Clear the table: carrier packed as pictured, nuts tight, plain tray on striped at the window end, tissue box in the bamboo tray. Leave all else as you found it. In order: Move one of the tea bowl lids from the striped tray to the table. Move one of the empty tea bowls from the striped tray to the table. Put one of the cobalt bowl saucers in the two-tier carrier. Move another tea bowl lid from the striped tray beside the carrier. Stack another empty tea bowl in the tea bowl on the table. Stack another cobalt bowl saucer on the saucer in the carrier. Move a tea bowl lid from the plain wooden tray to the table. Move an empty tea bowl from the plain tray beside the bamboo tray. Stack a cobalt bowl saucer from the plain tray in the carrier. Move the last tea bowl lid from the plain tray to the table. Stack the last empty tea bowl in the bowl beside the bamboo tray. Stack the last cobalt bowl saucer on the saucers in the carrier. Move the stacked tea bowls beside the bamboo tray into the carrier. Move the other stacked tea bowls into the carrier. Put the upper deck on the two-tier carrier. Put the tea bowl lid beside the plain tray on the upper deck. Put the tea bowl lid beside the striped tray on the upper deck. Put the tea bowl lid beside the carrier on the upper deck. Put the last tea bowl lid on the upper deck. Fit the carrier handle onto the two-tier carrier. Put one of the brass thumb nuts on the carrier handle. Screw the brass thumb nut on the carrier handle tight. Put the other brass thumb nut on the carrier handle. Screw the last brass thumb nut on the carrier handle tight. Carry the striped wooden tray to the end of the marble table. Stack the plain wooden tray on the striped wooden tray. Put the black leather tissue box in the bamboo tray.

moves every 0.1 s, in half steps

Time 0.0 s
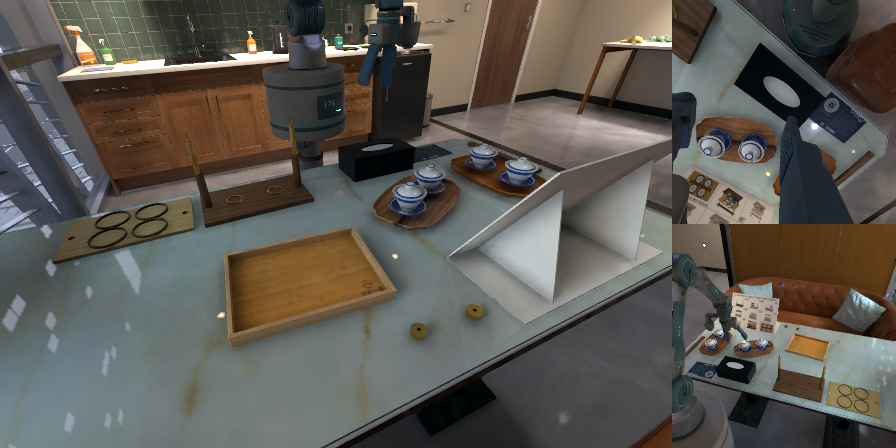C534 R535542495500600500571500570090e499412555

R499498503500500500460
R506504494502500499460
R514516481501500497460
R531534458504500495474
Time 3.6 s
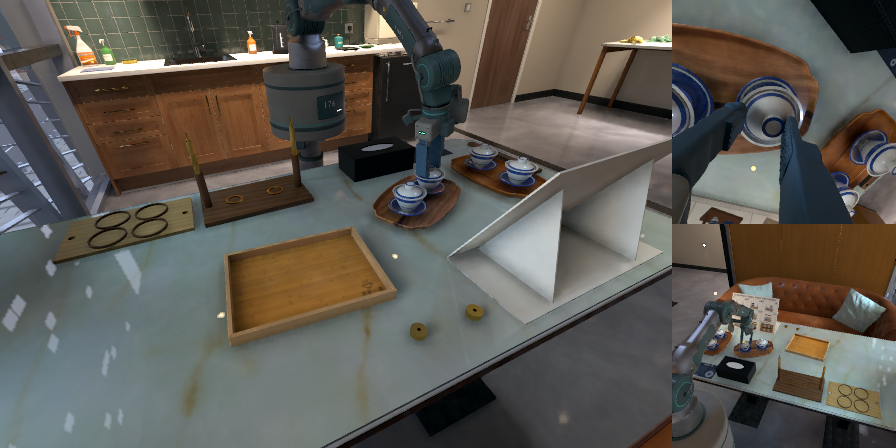C534 R566588451515598515569479569043e518477515

R499498503499500498460
R499496503499500498464
hold
R499496503
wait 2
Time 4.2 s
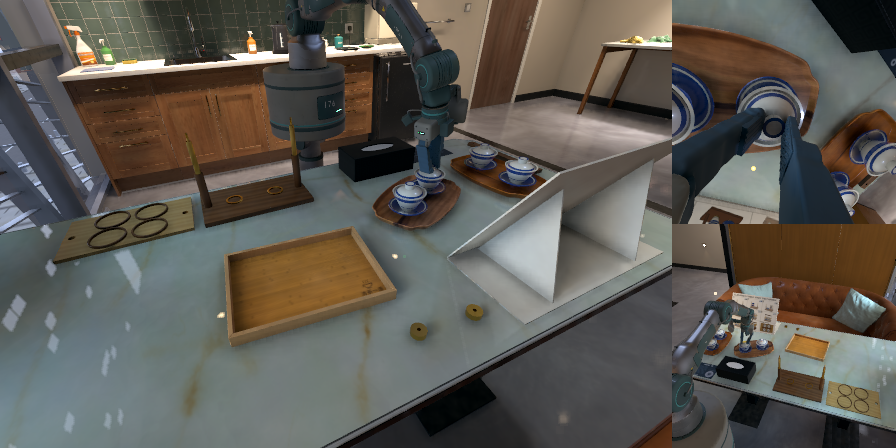C534 R566588451515598515569479569024e517477515

R500484504
R497468504
R487450501
R467446498
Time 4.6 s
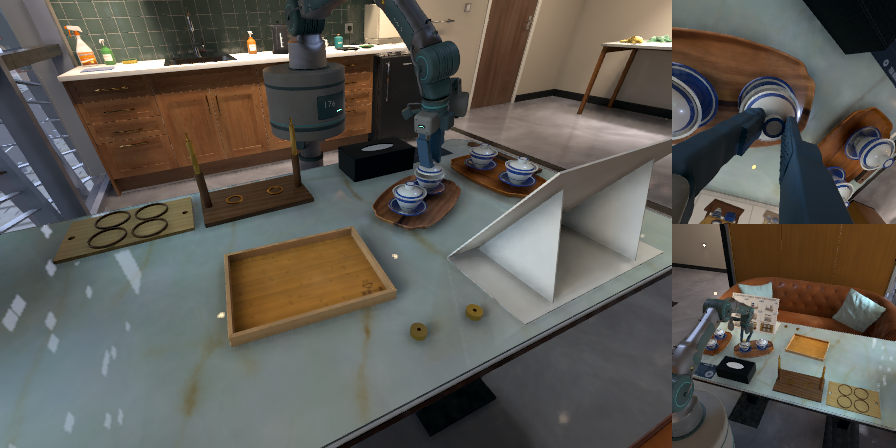C534 R565583451516598514569479569024e516472516

R432470497
R398500497501500502500
R383522499
R381528500
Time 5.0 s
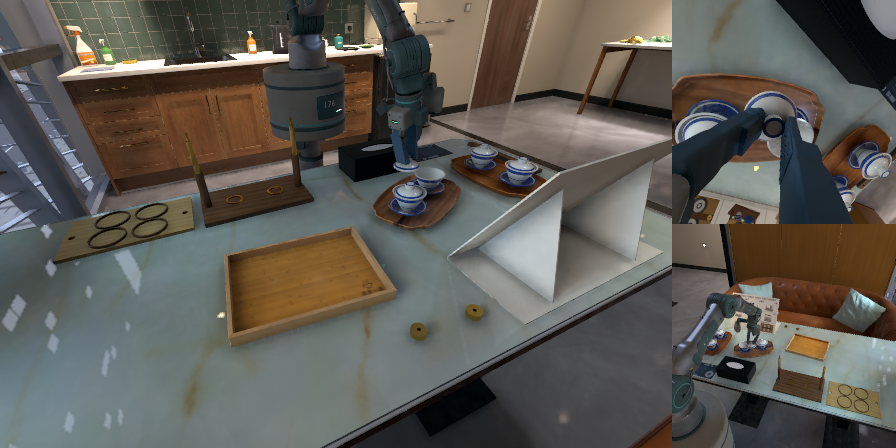C534 R546581450516598515569479569024e506464514

R381532504
R381530504
R381530504
R385532502
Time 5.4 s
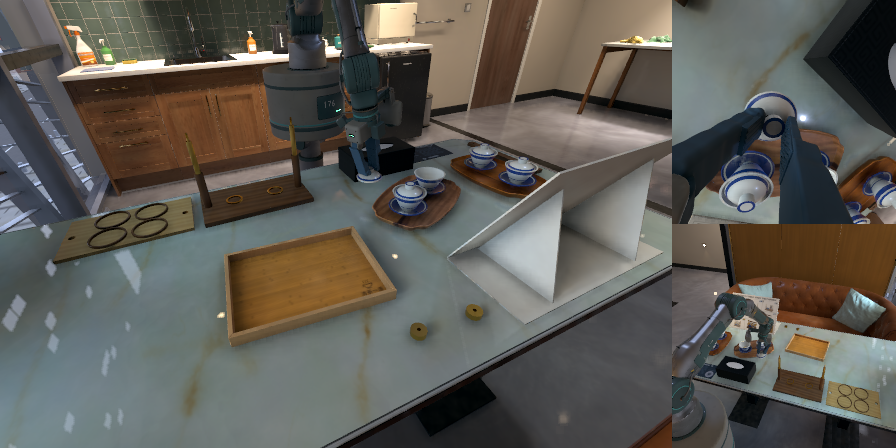C534 R520589450516598515569478569024e493462510

R398536502
R419542502
R454542503
R486540503
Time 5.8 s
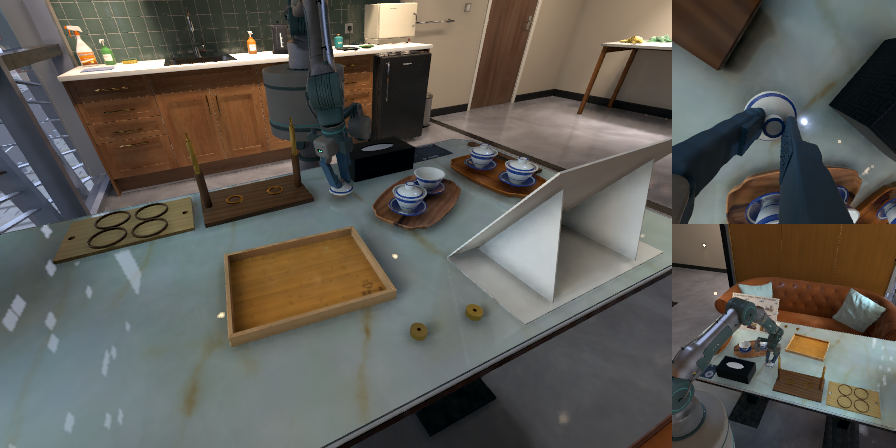C534 R503598450516598515569478569024e484467507

R501528502
R501516502498500501514
hold
hold
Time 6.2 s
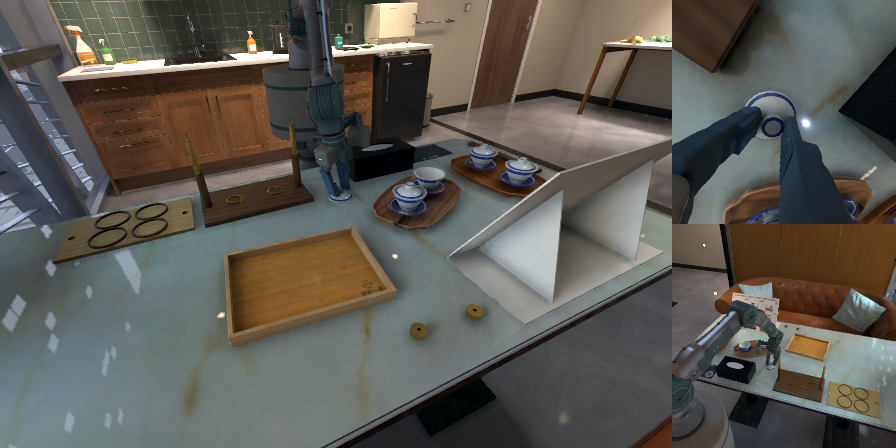C534 R503603450515598515569479569037e484470506

hold
hold
hold
R500480504
R504458507500500500487
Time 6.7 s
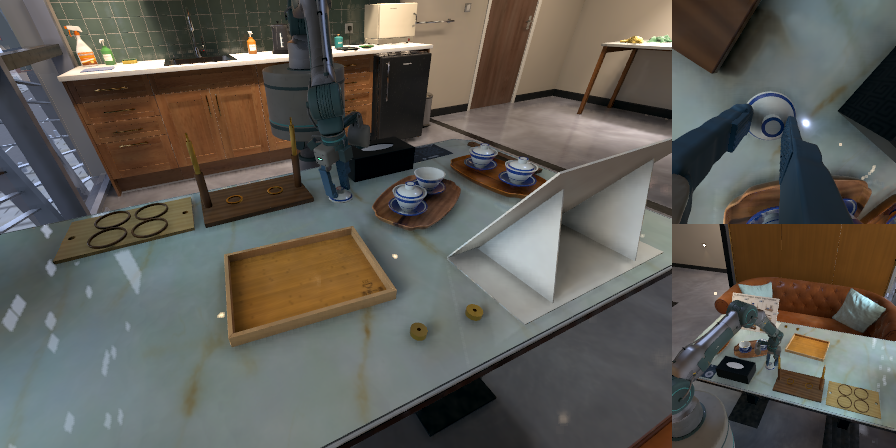C534 R503602450515598515569479569038e484469506

R511426512502504499500
R521406521503506496500
R535400533504510495500
R550412550506514494500
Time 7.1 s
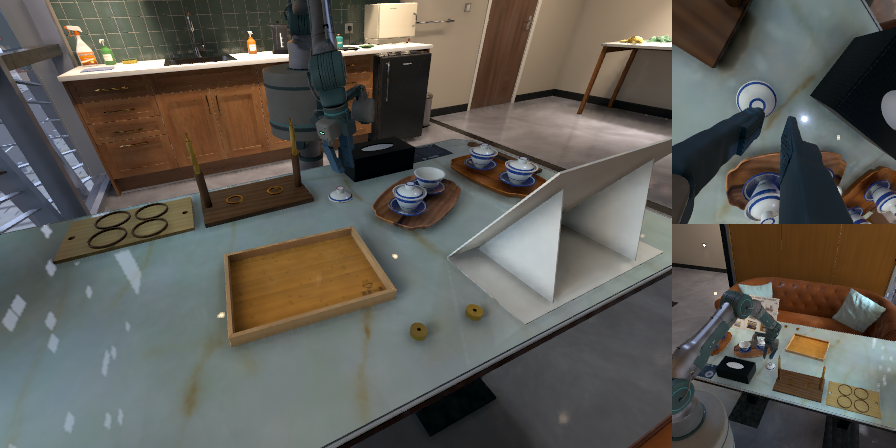C534 R507584454517597515572477566025e485454512

R571444566508516493500
R588474581507516492500
R598492590509518491500
R598496590508520489500
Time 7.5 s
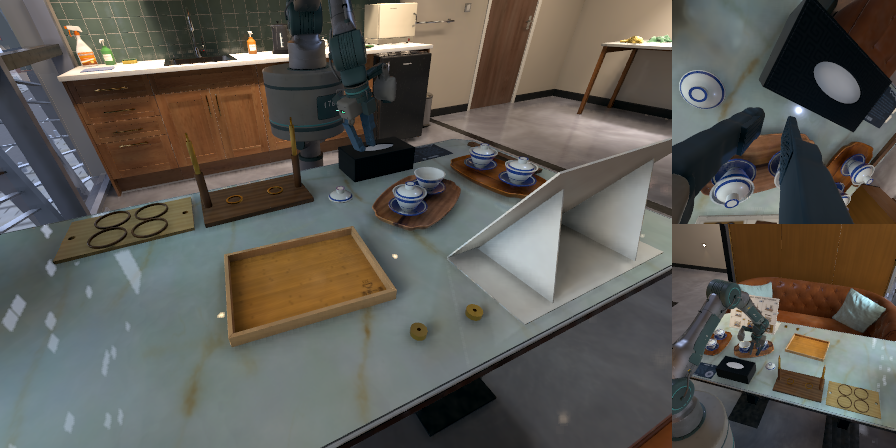C534 R525577470525595517578470555025e493443520

R589496583508522489500
R578496571508522489500
R547496543
R516498516502504495500
